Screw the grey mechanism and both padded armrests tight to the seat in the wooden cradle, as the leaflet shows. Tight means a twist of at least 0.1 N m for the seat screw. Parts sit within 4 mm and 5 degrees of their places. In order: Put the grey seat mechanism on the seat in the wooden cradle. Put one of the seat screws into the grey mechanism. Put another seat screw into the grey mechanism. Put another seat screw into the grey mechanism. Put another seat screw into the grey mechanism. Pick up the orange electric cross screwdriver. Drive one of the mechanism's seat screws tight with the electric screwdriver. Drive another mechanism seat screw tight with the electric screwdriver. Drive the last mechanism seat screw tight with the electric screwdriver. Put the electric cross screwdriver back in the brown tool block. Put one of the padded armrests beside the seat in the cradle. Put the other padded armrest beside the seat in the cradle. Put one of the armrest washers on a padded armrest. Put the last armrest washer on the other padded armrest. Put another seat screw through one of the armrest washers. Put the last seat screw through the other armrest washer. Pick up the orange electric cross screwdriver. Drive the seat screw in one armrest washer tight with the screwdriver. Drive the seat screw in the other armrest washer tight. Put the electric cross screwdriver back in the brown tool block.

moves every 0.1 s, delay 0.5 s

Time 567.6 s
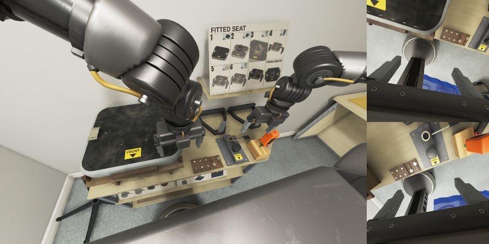C550 R581613331493600497600507507110e639533305 L498593298500600500597500526110e445487288 E485550

R501499500
hold
hold
R499510505500500500465 L491497504501498501500
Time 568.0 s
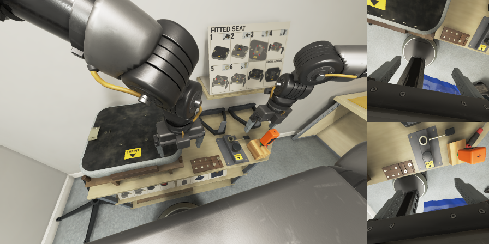C550 R584610333499600500598501518110e637528306 L498593298500600500597500526110e445487288 E485550

R498521510 L481494509501495501500
R496536517 L468490516502491502500
R495545522 L458488519503489503500
R494553525e486524525 L450485519503487504500
R494555525e487534524 L448484517502486504500
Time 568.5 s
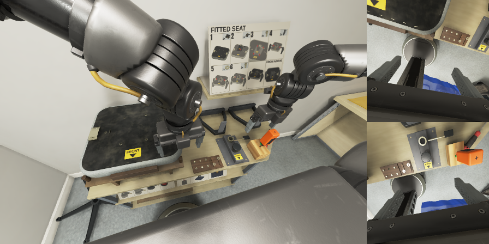C550 R584610333500600500598500520110e636528306 L498593298500600500597500526110e445487287 E485550

R495555525e487540522 L446485513502486504500
R496553524e485538520 L445486510502486504500
R496548522e487534516 L444487506501485504500
R495540519 L443487503500484503500
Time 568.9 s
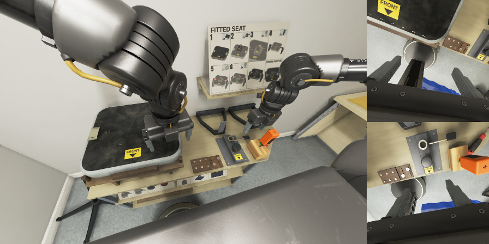C550 R583622339500600500598500520075e633532312 L487590304497600503593502536110e437484286 E485550

R496530514 L442489499500484503500e464494480
R497519510 L443490495500484503500e465495478
R499510505 L443492491499484502500e465497477
L444493487498484502500e458504479
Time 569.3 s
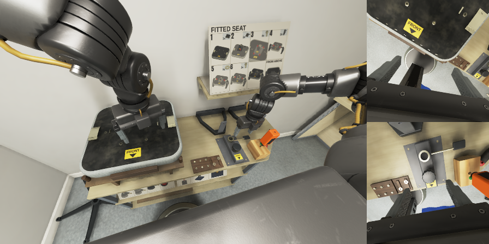C550 R581644348500600499598500520075e627545322 L466584309492600505585505552110e423481280 E485550

L445496483497484501500e454511481
L447498479497483501500e451517481
L449500476496483500500e453518480
L453502474496484500500e459516478
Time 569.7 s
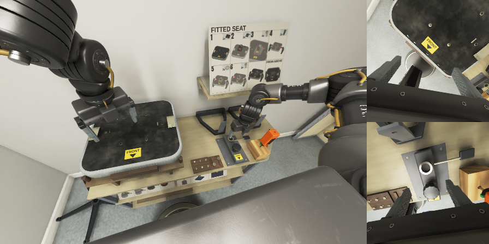C550 R580657354500600499598500521075e622553326 L444579309488599502572507569110e409479272 E485550

L461503475496487500500
L470504476496489500500
L480503482496492499500
L486502487497494499500
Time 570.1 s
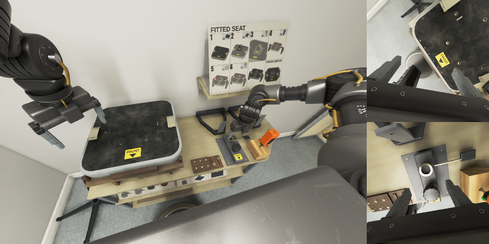C550 R580658355500600500598500520075e622554327 L425577304487599497557510582110e391482264 E485550

L492501494
hold
hold
hold
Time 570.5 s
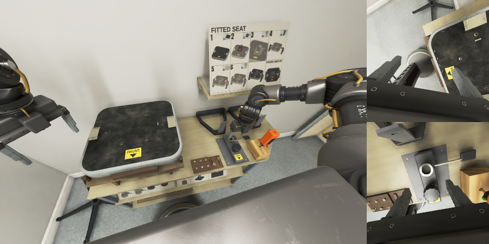C550 R580658355500600500598500520075e622554327 L407579294489599489538514591110e377488256 E485550

R501509494
R502519488
R503534485
R503542488
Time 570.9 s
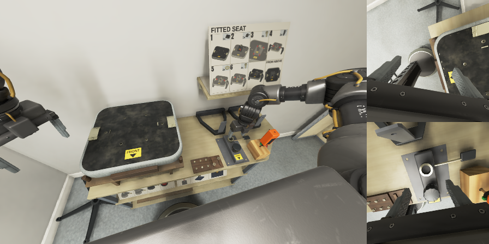C550 R580658355500600500598500520075e622554327 L403579290491599486533516593110e373489252 E485550

R502545493
R501541497
R499533500
R500526500
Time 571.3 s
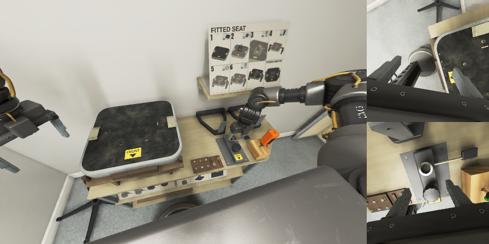C550 R580661353500600500598500520075e622556326 L403579290491599486533516593110e373489253 E485550

R500519500 L500500499
R500515500
R500509500
R500504500
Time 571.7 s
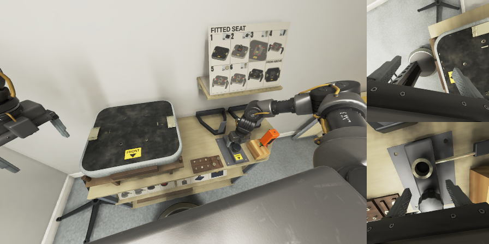C550 R581677350500600500598500520075e619565327 L403579290491599486533516593110e373489253 E485550

hold
R500500500500500500460
R500499500500500500460
R500500500500500500460
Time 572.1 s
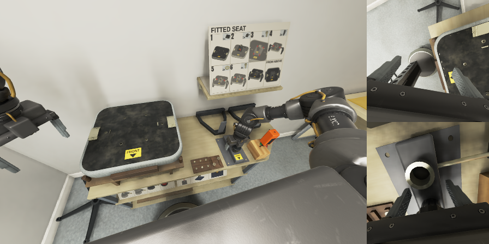C550 R581685349500600500598500520075e617571328 L403579290491599486533516593110e373489253 E485550

R499500500500500500460
R500500500500500500490
R500500500500500500490
R500500500500500500490
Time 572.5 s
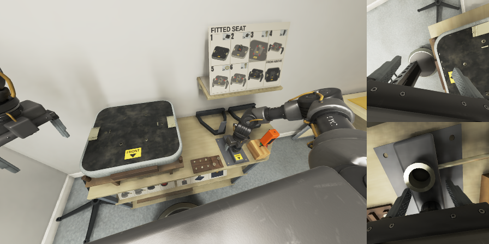C550 R581687350500600500598500520075e617572328 L403579290491599486533516593110e373489253 E485550

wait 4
R500490500
R500478500
R499464501e511476497
R499452500e512472496
R498449499e512471495
R497450499500501500500e511474494
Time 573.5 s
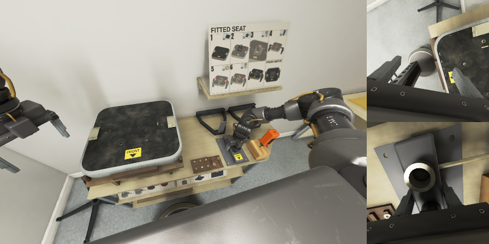C550 R581687350500600500598500520054e617572328 L403579290491599486533516593110e373489253 E485550

R489453499e504475499
R480452499500502500500e497477504
R467453498500503500500e487478511 Le499500500
R458454496500504500500e479476516
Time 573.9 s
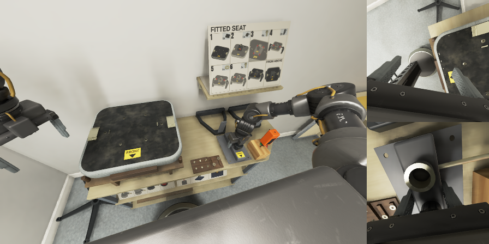C550 R581677349500600500598500520054e620565326 L403579290491599486533517593110e373489252 E485550

R452456495500504500500
R450457496500504500500
R450459496500504500500
R449461497500504500500
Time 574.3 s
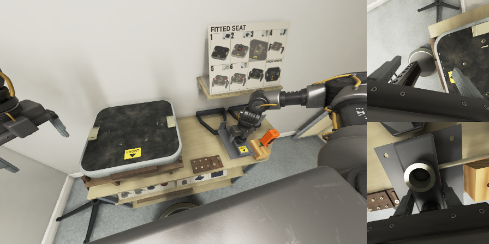C550 R577659349500600500598500519054e622555325 L403579290490599486533517593110e373489252 E485550

R449464497500504500500e456475519
R447465497500503500500e449468517
R445467498501503500500e447467514
R444469499500503500500e447472511
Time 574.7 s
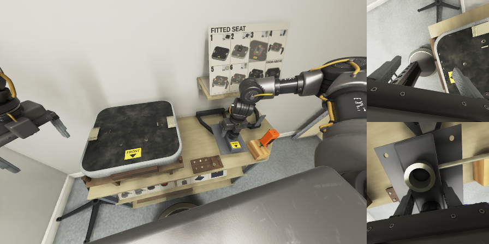C550 R561644347500600500599500513054e613548332 L403580290491599486533517593110e373490253 E485550

R444473501500504500500e448480509
R444475504500504500500e448484507
R443479506500504501500e445482503
R442481508500503501500e443477498
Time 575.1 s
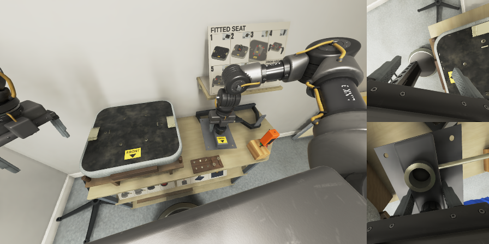C550 R541631346500600500600500507054e597538340 L403579290490599486533517593110e373489252 E485550

R443484510501503500500e443482496
R445486511501503500500e445490495
R451489511501503500500e453497495
R460490510e461498494
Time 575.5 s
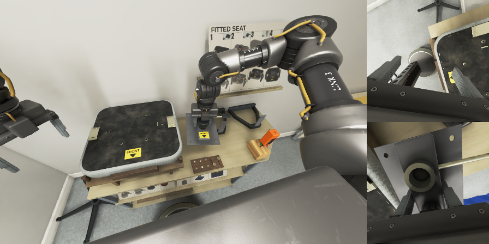C550 R520621347500600500600500502054e576530344 L403579290491599486533517593110e373489252 E485550

R472492507500502501500e472500495
R482493505e481499496
R491494502e490499498
R497495500501500500500e496499499
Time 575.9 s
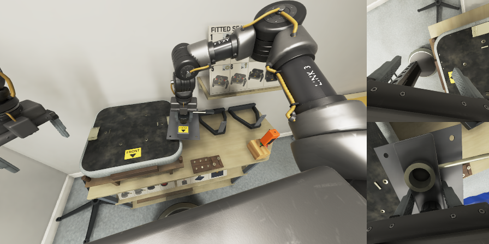C550 R498616351500600500600500497054e554524343 L403579290491599486533517593110e373489252 E485550

Re499498499
hold
hold
B500500505
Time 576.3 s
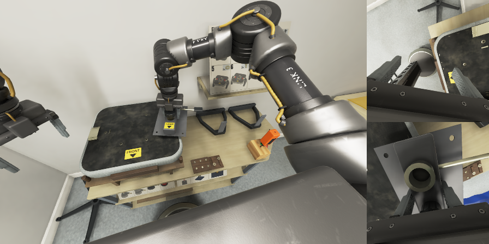C550 R485615354500600500600500494054e542524341 L403579290491599486533517593110e374489252 E485550

B500500518
R499495498 B500500536
L498500497 B500500552
B500500561
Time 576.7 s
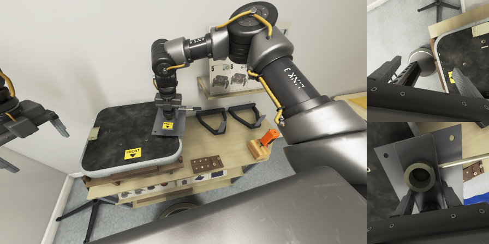C550 R484615355500600501600500494054e541525341 L403579290491599486533517593110e373489252 E485550

L497500496 B500500564
R499495498 B500500557
B500500543
R504495500499500500500 B500500524
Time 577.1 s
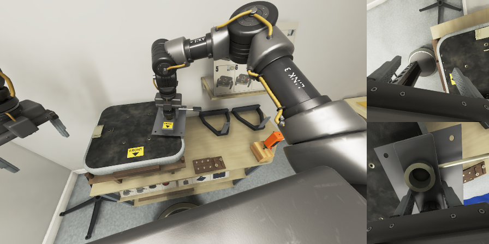C550 R484615355499600501600501494054e540525341 L403579290490598486533517593110e372489252 E485550

L504499501
R504496500
hold
hold
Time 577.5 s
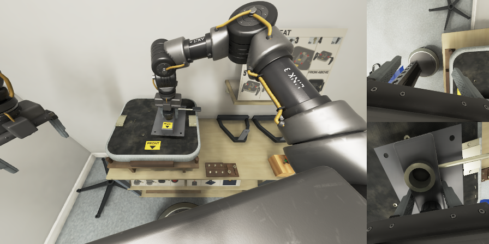C550 R484615355500600501600500494054e541525341 L403579290491599486533516593110e374489252 E485550

R499495498
hold
hold
hold
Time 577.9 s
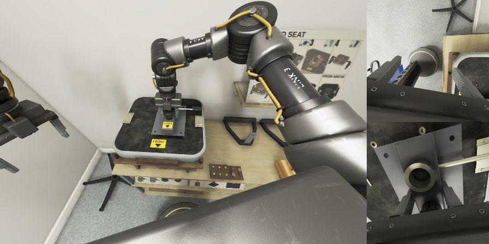C550 R484615355500600500600500494054e541525341 L403579290491599486533516593110e373489252 E485550

R493500505
R484504511
R475508516
R473510518
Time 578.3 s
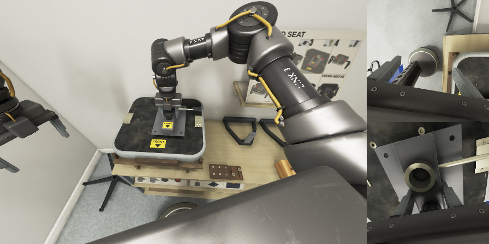C550 R484615355500600500600500494054e541525341 L403579290491599486533516593110e373489252 E485550

R478509516
R486507511
hold
R499497500
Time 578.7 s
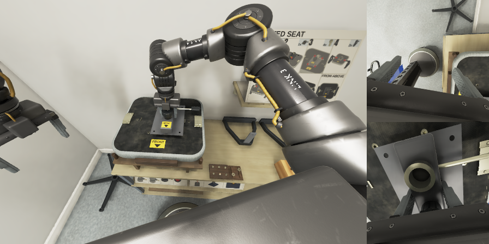C550 R481616357500600500600500494054e537526341 L403579290491599486533517593110e373489252 E485550

hold
hold
hold
hold
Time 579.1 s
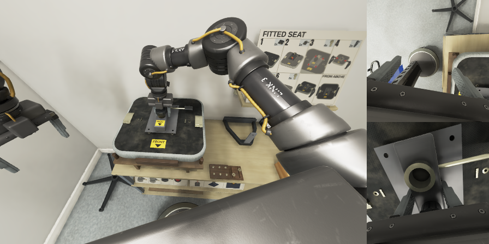C550 R473621363500600499600500494054e527532338 L403579290491599486533517593110e374489252 E485550

hold
R501495498
R501494497
hold
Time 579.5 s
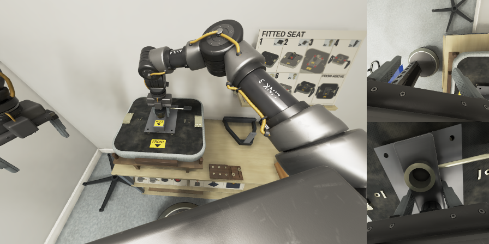C550 R472622364500600500600500494054e525532338 L403579290491599486533517593110e373489252 E485550

hold
R501496499
hold
R501497499
